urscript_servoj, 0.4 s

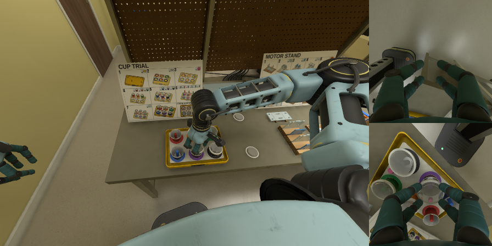R joints 100 53 -108 133 -92 79 139, 341 -150 106, 0 0 -100, -51 86 0, 31, tips 19 -23 131, 19 24 131, -19 24 131, -19 -24 131. L joints 75 86 -71 109 -90 94 32, 409 420 161, 0 0 -100, 98 17 0, 24, tips 19 20 131, 19 -20 131, -19 -20 131, -19 20 131. Torso joints 674. Base. Head -18 52. Camera 124 -23 567, 58 -19 -79, -31 -95 0
servoj([1.7511, 0.9210, -1.8838, 2.3213, -1.6088, 1.3740, 2.4272]) # right
rq_move(184) # right
set_thumb([0.019, -0.023, 0.131]) # right
set_index([0.019, 0.024, 0.131]) # right
set_middle([-0.019, 0.024, 0.131]) # right
set_ring([-0.019, -0.024, 0.131]) # right
servoj([1.3155, 1.5085, -1.2451, 1.8991, -1.5655, 1.6397, 0.5626]) # left
rq_move(201) # left
set_thumb([0.019, 0.020, 0.131]) # left
set_index([0.019, -0.020, 0.131]) # left
set_middle([-0.019, -0.020, 0.131]) # left
set_ring([-0.019, 0.020, 0.131]) # left
set_torso([0.674])
set_base([0.000, 0.000, 0.0000])
set_head([-0.3159, 0.9086])

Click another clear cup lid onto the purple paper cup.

servoj([1.7341, 0.9203, -1.8965, 2.3151, -1.6331, 1.3580, 2.4249]) # right
rq_move(218) # right
set_thumb([0.019, -0.016, 0.129]) # right
set_index([0.019, 0.011, 0.128]) # right
set_middle([-0.019, 0.012, 0.127]) # right
set_ring([-0.019, -0.010, 0.127]) # right
servoj([1.3154, 1.5073, -1.2452, 1.8977, -1.5655, 1.6400, 0.5624]) # left
set_base([0.000, 0.000, 0.0001])
